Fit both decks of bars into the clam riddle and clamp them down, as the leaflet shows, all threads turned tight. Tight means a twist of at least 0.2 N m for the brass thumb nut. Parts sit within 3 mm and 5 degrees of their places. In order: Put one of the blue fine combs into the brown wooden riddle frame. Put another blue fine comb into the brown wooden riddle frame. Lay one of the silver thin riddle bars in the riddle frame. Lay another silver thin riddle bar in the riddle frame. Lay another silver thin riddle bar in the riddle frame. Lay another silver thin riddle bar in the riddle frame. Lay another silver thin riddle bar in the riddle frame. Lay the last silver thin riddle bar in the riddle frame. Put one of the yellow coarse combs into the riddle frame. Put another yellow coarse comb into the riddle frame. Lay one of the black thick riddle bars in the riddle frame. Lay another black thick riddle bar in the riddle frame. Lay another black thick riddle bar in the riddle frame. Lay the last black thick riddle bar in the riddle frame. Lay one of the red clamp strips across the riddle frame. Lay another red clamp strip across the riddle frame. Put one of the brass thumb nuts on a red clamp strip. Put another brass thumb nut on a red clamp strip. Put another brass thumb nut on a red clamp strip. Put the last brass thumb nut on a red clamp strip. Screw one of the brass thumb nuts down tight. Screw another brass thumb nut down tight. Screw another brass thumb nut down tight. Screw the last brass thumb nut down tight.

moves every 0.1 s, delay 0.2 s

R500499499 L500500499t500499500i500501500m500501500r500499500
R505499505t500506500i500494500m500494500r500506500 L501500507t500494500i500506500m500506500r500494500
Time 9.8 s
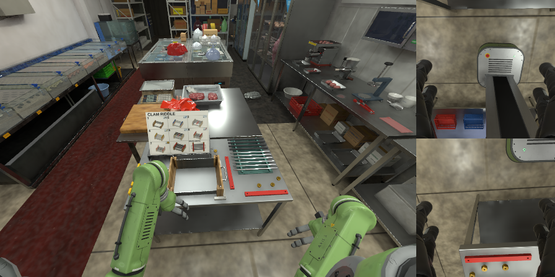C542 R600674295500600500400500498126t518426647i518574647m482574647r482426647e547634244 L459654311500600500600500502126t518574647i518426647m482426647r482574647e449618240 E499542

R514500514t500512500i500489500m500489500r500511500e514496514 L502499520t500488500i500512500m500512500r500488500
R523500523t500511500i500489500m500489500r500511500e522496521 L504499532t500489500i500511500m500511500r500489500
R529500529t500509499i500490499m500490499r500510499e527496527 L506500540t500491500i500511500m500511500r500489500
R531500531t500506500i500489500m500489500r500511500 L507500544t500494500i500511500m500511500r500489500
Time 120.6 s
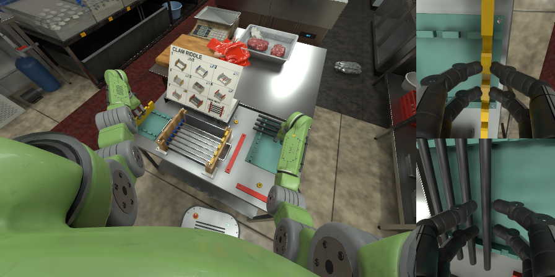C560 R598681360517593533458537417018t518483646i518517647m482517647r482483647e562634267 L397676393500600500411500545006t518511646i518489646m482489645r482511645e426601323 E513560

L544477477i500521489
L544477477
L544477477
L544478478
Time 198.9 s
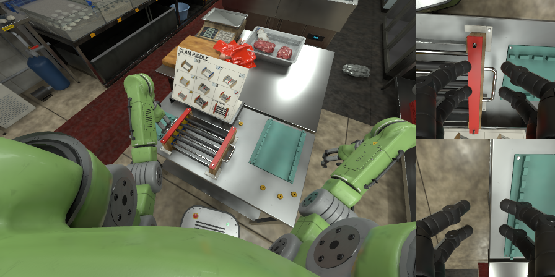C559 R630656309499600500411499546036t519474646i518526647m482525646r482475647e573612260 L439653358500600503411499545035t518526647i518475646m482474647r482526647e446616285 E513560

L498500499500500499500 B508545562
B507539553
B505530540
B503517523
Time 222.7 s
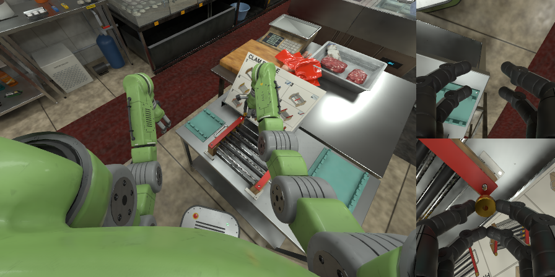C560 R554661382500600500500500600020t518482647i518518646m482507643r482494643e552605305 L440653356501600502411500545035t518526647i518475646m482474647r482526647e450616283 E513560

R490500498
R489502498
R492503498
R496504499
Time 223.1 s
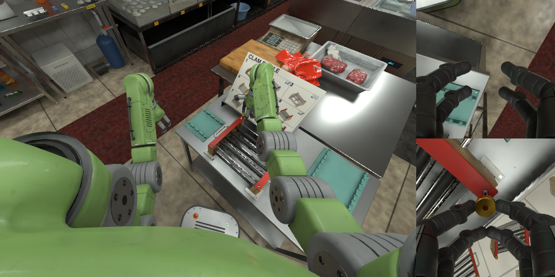C560 R551662382500600500500500600020t518482647i518518646m482507643r482494643e551605304 L440653356501600502411500545035t518526647i518475646m482474647r482526647e450616283 E513560

R499505499i499483494r500505498
R500505498
R501505498
hold
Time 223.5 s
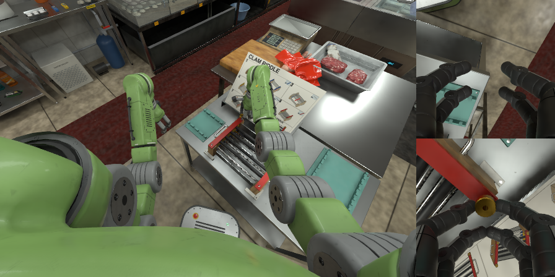C560 R549664382500600500500500600020t518483646i518518647m482507643r482494643e550606304 L441653356501600502411500545035t518526647i518475646m482474647r482526647e450616283 E513560

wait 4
R500500498i499483494
Ri499483494
Ri499483494
Ri499482494
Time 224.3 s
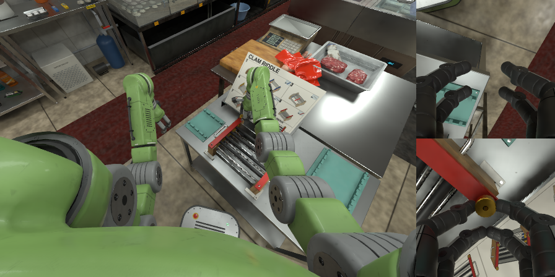C560 R549665382500600500500500600023t518481647i518520647m482508643r482493643e550607304 L441653356501600502411500545035t518526647i518475646m482474647r482526647e450616283 E513560

Ri499482493
Ri499482493
Rt500506498i499491497m500498499r500502499
Rt500499500i500499500m500499500r500501500
Ri500501500m500501500r500499500
Rt500499500i500501500m500502500r500498500
Rt500498500i500502500m500502500r500498500
Rt500497500i500502500m500503500r500497500
Rt500495500i500505500m500510502r500489502
Rt500497500i500503500m500512503r500487503
Ri500501500m500510503r500489503
Rm500507502r500493502
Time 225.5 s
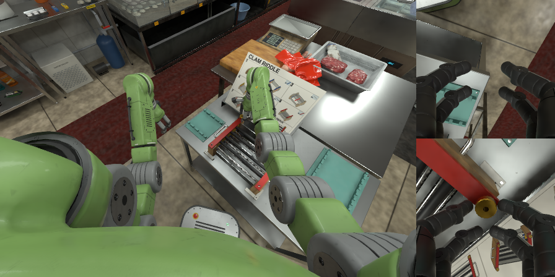C560 R549665382500600500500500600032t518476647i518524647m482517645r482484645e550607304 L441653356501600502411500545035t518526647i518475646m482474647r482526647e450616283 E513560

R500493498
R500483498r500498500
R501475499
R501473498r500499500
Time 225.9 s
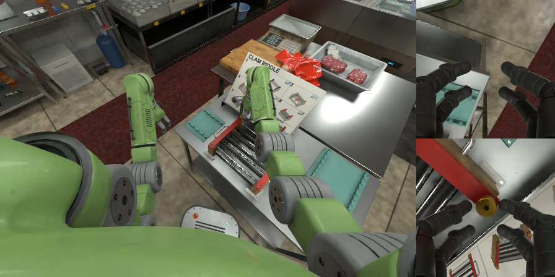C560 R549664381500600500500500600032t518476647i518524647m482523647r482477647e549607304 L441653356501600502411500545035t518526647i518475646m482474647r482526647e450616283 E513560

R500479498
hold
R501497499
hold
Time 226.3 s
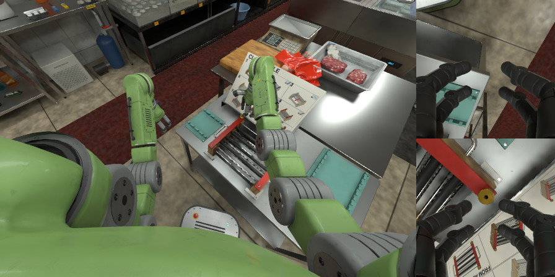C560 R549654382500600500500500600032t518476647i518524647m482523647r482477647e550604305 L441653356501600502411500545035t518526647i518475646m482474647r482526647e450616283 E513560

hold
hold
hold
B499504493
B498512480
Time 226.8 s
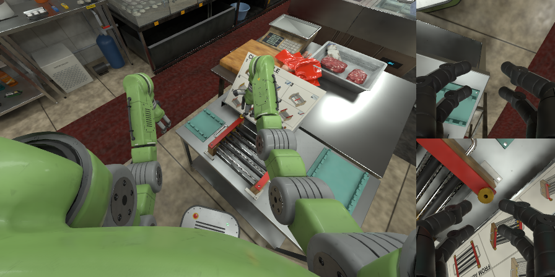C560 R549654382500600500500500600032t518476647i518524647m482523647r482477647e550603305 L441653356501600502411500545035t518526647i518475646m482474647r482526647e450616283 E513560

B496520465
B495527453
B494533443
B494538434
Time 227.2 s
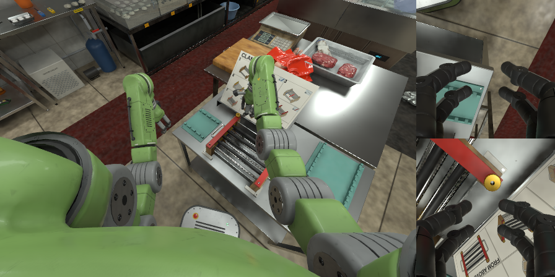C560 R549654382500600500500500600032t518476647i518524647m482523647r482477647e548603306 L440653356501600502411500545035t518526647i518475646m482474647r482526647e449616282 E513560

B493541428
B493541427
B494541427
B494539431
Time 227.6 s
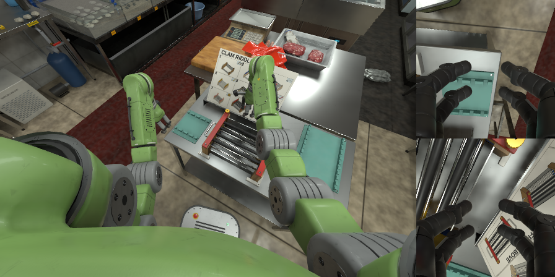C560 R550654382500600500500500600032t518476647i518524647m482523647r482477647e550603305 L441653357501600502411500545035t518526647i518475646m482474647r482526647e450616283 E513560

R501500499 B494536437
B495530447
B496524458
B497516472
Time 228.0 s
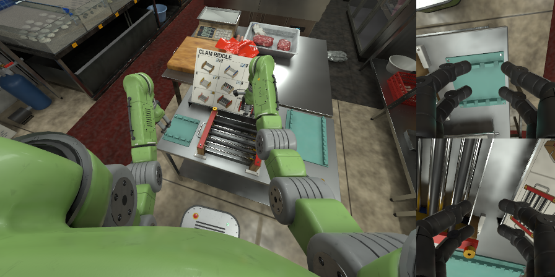C560 R550654382500600500500500600032t518476647i518524647m482523647r482477647e550603306 L441653357501600502411500545035t518526647i518475646m482474647r482526647e451616282 E513560

B498508486
hold
hold
hold
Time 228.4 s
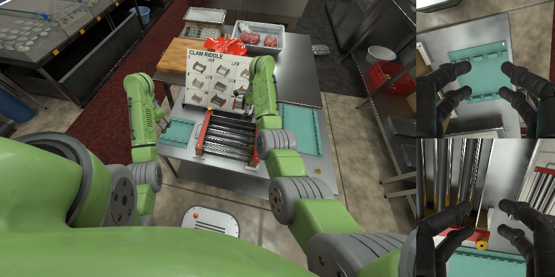C560 R550654382500600500500500600032t518476647i518524647m482523647r482477647e551603305 L441653356501600502411500545035t518526647i518475646m482474647r482526647e451616283 E513560

hold
hold
R510500490t500498500i500502500m500503500r500497500 L487501499499493500500t500499500m500501500r500499500
R522502481 L475502498499486500500
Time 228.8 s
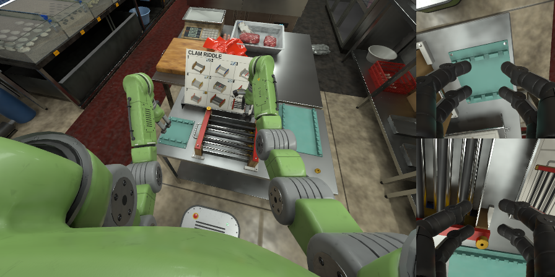C560 R549654382500600500500500600032t518476647i518524647m482523647r482477647e549603305 L440653356501600502411500545035t518526647i518475646m482474647r482526647e450616283 E513560

R532505473m500502500r500498500 L472502498499484501500
R539506468 L476501498499486501500
R542509466 L486500498499492501500
R541511466499499500500
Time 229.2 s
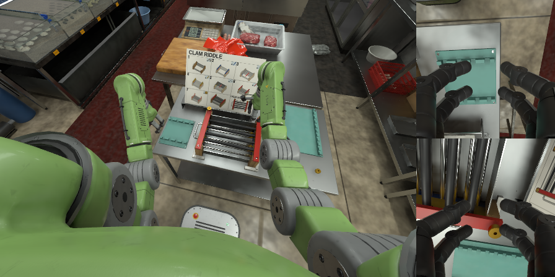C560 R560656373500600501500499600035t518474647i518526647m482526647r482474647e553609299 L431654356501600501404500528035t518525647i518475646m482475647r482525647e448616284 E513560

R540514467
R539517467
R539518467
R539518468
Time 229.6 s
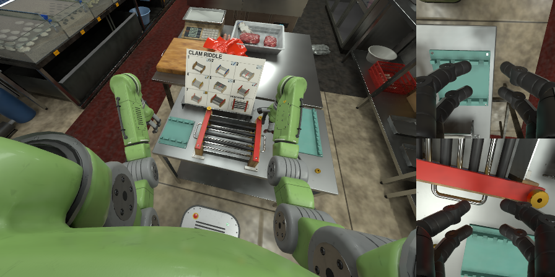C560 R577661360500600501499499600036t518474647i518526647m482526647r482474647e560617288 L428654356500600500403500523034t518525647i518475646m482475647r482525647e446616285 E513560

R539518468500499500500
R538519468
R538519468
R538518468
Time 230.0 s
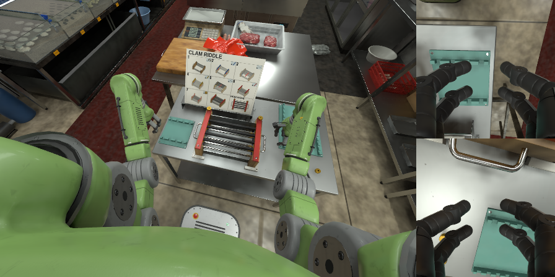C560 R594669346500600501498499600036t518474647i518526647m482526647r482474647e565624277 L428654356500600500403500524034t518525647i518475646m482475647r482525647e446616285 E513560

R538518468 L500500499
R538519468
R538517469e506505493 Le501489498
R536517470500499499500
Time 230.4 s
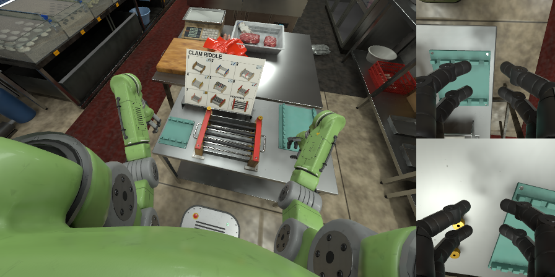C560 R610678332499600501498499600036t518474647i518526647m482526647r482474647e570628269 L428654356500600500403500524034t518525647i518475646m482475647r482525647e446616285 E513560

R529514475
R520510481
R511504490
hold
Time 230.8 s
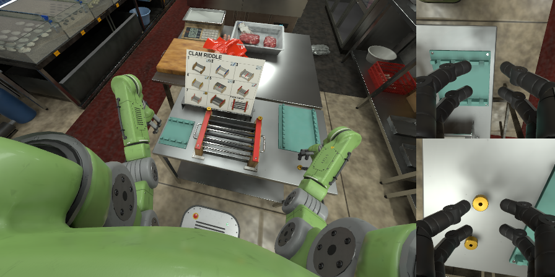C560 R624685321500600501497499600036t518474647i518526647m482526647r482474647e574632263 L428655356500600500403500524034t518525647i518475646m482475647r482525647e446614285 E513560

hold
hold
hold
R500509500499500500500
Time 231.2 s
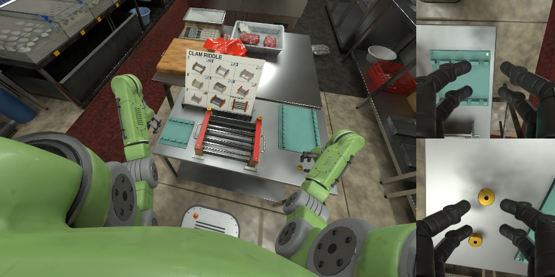C560 R626686320500600501497499600036t518474647i518526647m482526647r482474647e575632262 L428655356500600500403500524034t518525647i518475646m482475647r482525647e446614285 E513560

R500518500
R500520500
R499517500
R499510499
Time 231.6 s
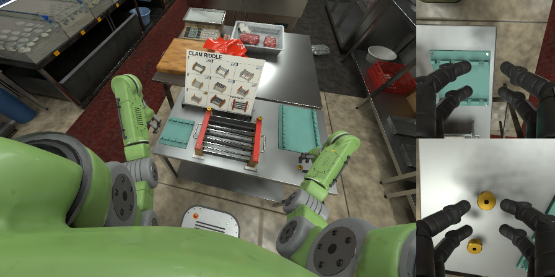C560 R626691320500600499497501600036t518474647i518526647m482526647r482474647e575632263 L428655356500600500403500524034t518525647i518475646m482475647r482525647e446614285 E513560

hold
hold
hold
hold
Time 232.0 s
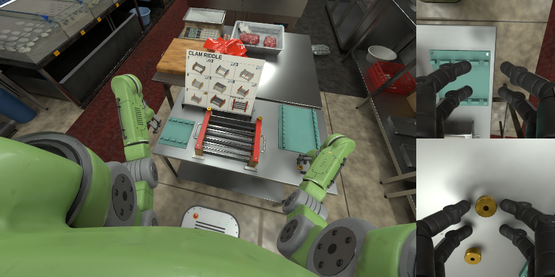C560 R626695320500600499497501600035t518474647i518526647m482526647r482474647e575633263 L428655356500600500403500524034t518525647i518475646m482475647r482525647e446614285 E513560

hold
R499499500
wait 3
Rt500506500i500494500m500494500r500506500
Rt500511500i500489500m500489500r500511500
Rt500507498i500490497m500490497r500510497
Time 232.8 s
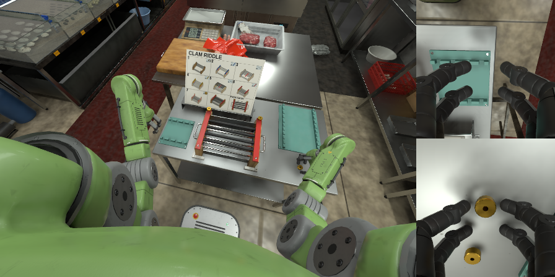C560 R626695320500600500497500600035t518475647i518526647m482526647r482474647e574633263 L428655356500600500403500524034t518525647i518475646m482475647r482525647e446614285 E513560

Rt500501500i500498500m500498500r500501500
R500499500i500499500m500498501r500502501
Rt500511496i500485495m500488496r500512496
Rt500521491i500471486m500473487r500528487
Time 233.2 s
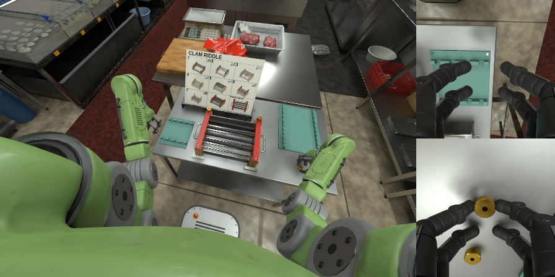C560 R626695320500600500497500600023t518481647i518519647m482517646r482483646e574633263 L428655356500600500403500524034t518525647i518475646m482475647r482525647e446614285 E513560

Rt500526487i500464480m500469481r500531481
Rt500523490i500468483m500481489r500519489
Rt500521491i500470485m500483491r500516491
Rt500520492i500471487m500485493r500515493
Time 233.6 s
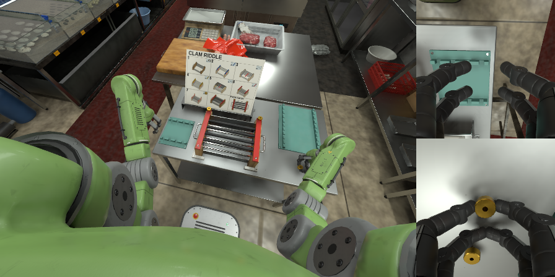C560 R626695320500600500497500600018t518483646i518517646m482505642r482495641e574633263 L428655356500600500403500524034t518525647i518475646m482475647r482525647e446614285 E513560

Rt500518493i500473488m500486494r500513494
Rt500517493i500474489m500488494r500512495
R497492499t500515494i500477491m500491496r500509496
R494480499t500513495i500480492m500493497r500507497
R482473500500499500500t500512495i500481492m500494497r500506497
R465472502500498501500t500511496i500483493m500496498r500504498
R453474503500498501500
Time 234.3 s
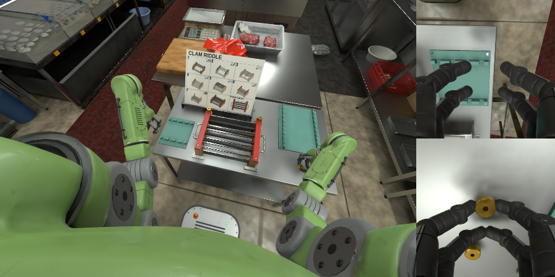C560 R624690320500600500497500600018t518483646i518517647m482506643r482494643e572633262 L428655356500600500403500524034t518525647i518475646m482475647r482525647e446614285 E513560

R449474504500497500500t500510496i500484494m500497498r500503498
R449474504499497500500i500485494m500497499r500503499
R449474505499497501500r500502499
R449475505499497501500r500503499
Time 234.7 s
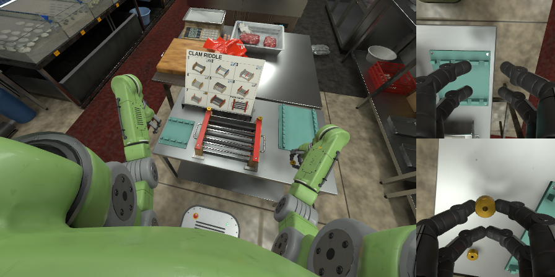C560 R608680322501600501494499600019t518483647i518517647m482506643r482494643e565634259 L428655356500600500403500524034t518525647i518475646m482475647r482525647e446614285 E513560

R449475504499497501500
R449475502500497501500
R449476499
R448478498499498501500
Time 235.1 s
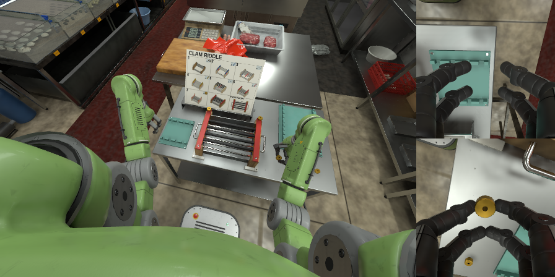C560 R583667324501600500489500599019t518483647i518517647m482506643r482493643e556630255 L428655356500600500403500524034t518525647i518475646m482475647r482525647e446614285 E513560

R448480500499497501500
R449486508500497502500
R451494520500497502500
R452500525499497501500
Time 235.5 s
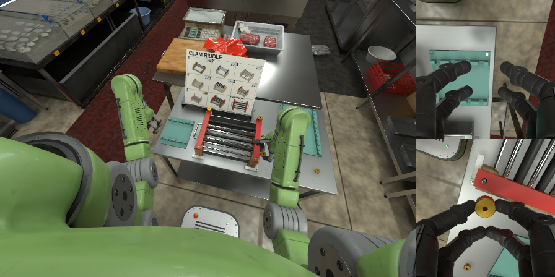C560 R564659324501600500486500599019t518483647i518517647m482506643r482493643e553624253 L428655357500600500403500524034t518525647i518475646m482475647r482525647e447614285 E513560

R448502520500497501500
R446502513501497501500
R445502508501497501500
R444502507500496501500
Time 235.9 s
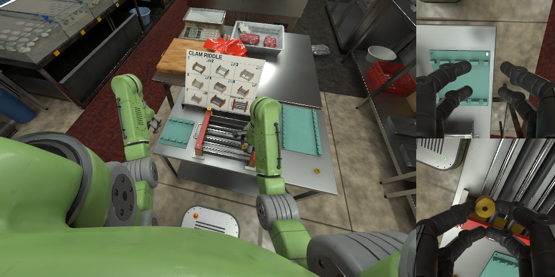C560 R542658333501600499482501598019t518483647i518517647m482506643r482493643e548623262 L428655357500600500403500524034t518525647i518475646m482475647r482525647e447614285 E513560

R444502508500496501500
R444502509501497501500
R445503509501497501500
R451504508500497501500
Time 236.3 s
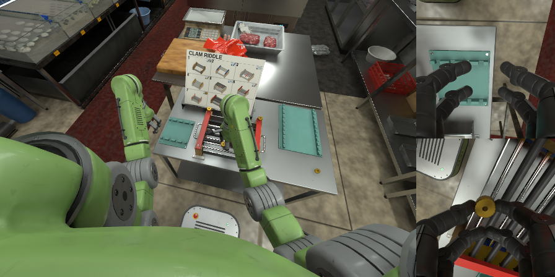C560 R515660338501600499476501597019t518483647i518517647m482506643r482493643e537624271 L428655357500600500403500524034t518525647i518475646m482475647r482525647e447614285 E513560

R462505506500497501500
R476504503
hold
hold
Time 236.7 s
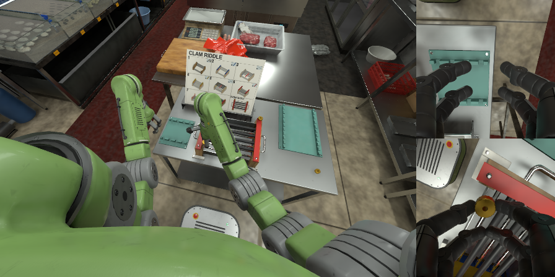C560 R496662341501600499472501596019t518483647i518517647m482506643r482493643e529624277 L429655356500600500403500524034t518525647i518475646m482475647r482525647e447614284 E513560

R501499498501500501500
hold
R500499499
R498499498
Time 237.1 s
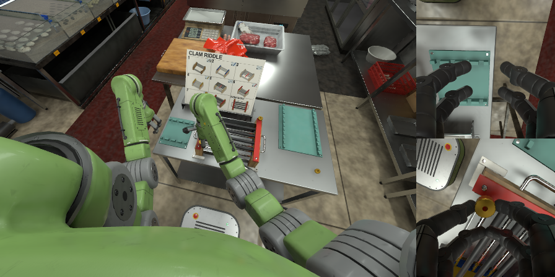C560 R495662342500600500472500596019t518483647i518517647m482506643r482493643e528625277 L429655356500600500403500524034t518525647i518475646m482475647r482525647e447614285 E513560

R493500496
R491502495
R492503496
R496503497
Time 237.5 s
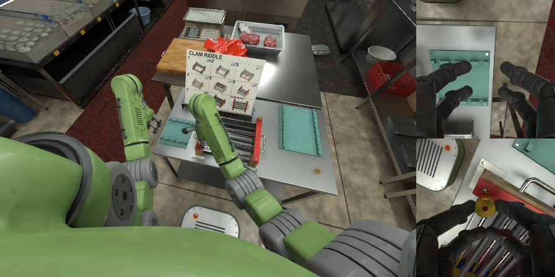C560 R493662341500600500472500596019t518483647i518517647m482506643r482493643e527625276 L428655356500600500403500524034t518525647i518475646m482475647r482525647e447614284 E513560

R499505498
R500505499
R501505499
R501504499
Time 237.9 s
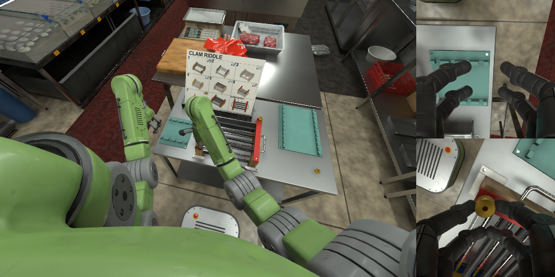C560 R491665340500600500472500596019t518483647i518517647m482506643r482493643e527626276 L429655356500600500403500524034t518525647i518475646m482475647r482525647e447614285 E513560

hold
hold
Rt500509497i500488496
Rt500503499i500496499m500499500r500501500
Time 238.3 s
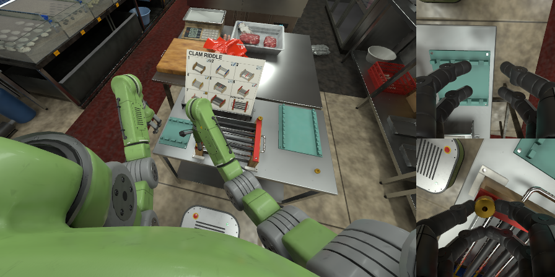C560 R491666340500600500472500596019t518482647i518517646m482506643r482493643e527627276 L428655356500600500403500524034t518525647i518475646m482475647r482525647e447614285 E513560

Rt500499500i500501500m500501500r500499500
Rt500499500i500501500m500501500r500499500
Rt500498500i500502500m500502500r500498500
Rt500498500i500502500m500503500r500497500
Rt500495500i500505500m500509501r500491501
Rm500512502r500489502
Rt500498500m500511503r500489503
Rm500508502
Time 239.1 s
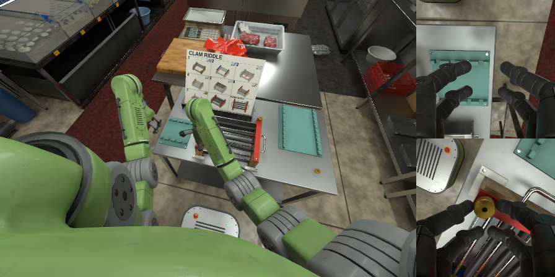C560 R491666340500600500472500596027t518478647i518521647m482511644r482489643e527627276 L429655356500600500403500524034t518525647i518475646m482475647r482525647e447614284 E513560

R501497499r500495501
R501488498
R505479498
R522480496m500501501
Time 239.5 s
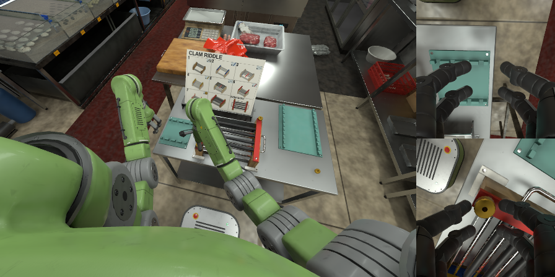C560 R491666340500600500472500596032t518476647i518524647m482522646r482478646e527627276 L429655356500600500403500524034t518525647i518475646m482475647r482525647e447614285 E513560

R541487492
R552494490m500501500
R556498490
R556501491
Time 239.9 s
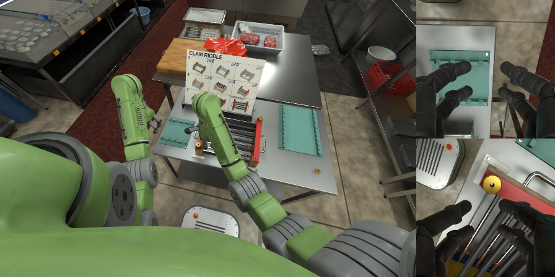C560 R500659339500600500472500596032t518476647i518524647m482524647r482476646e532624274 L429655356500600500403500524034t518525647i518475646m482475647r482525647e447614284 E513560

R556502491
R555501491
R556501490
R557502490
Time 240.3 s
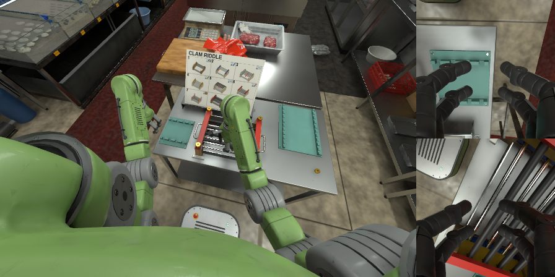C560 R526658335499600500472499596032t518476647i518524647m482524647r482476646e544624264 L428655356500600500403500524034t518525647i518475646m482475647r482525647e447614285 E513560

R557502490
R557504490
R556506490
R555509491
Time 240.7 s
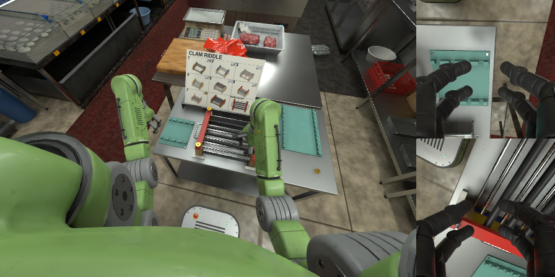C560 R547659332499600500472500596032t518476647i518524647m482524647r482476646e549624260 L428655356500600500403500524034t518525647i518475646m482475647r482525647e447614285 E513560

R555512491
R555514491
R554515490
R554516490
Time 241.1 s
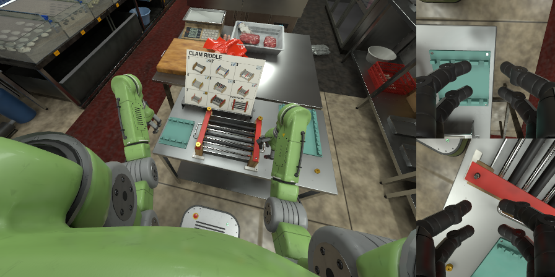C560 R571663328499600500472500596032t518476647i518524647m482524647r482476646e555626257 L428655357500600500403500524034t518525647i518475646m482475647r482525647e447614285 E513560

R554516491
R553516491
R553516491
R554516491
